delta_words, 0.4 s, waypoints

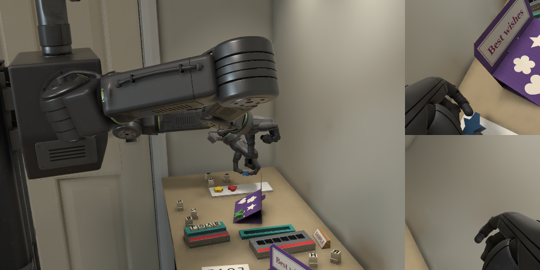R 138 355 1057, 29 93 23, 74 -37 56, 40, tips 13 3 97, 13 76 98, 5 37 62, -9 34 56, -18 33 50. L 117 545 1368, -2 100 -2, -91 -1 41, 14, tips 14 -21 91, 15 -57 92, 5 -38 53, -8 -36 47, -18 -35 43. Base. Camera 1408, -1 28 96, 100 4 0

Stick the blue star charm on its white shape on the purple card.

R right 0 close 1t500500501i500500500m500500500r500500500l500500500 L left 14 up 33 near 76 cw 42 tipright 12 close 14t500492497i501509496m500500500r500500500l500500500 B500500500
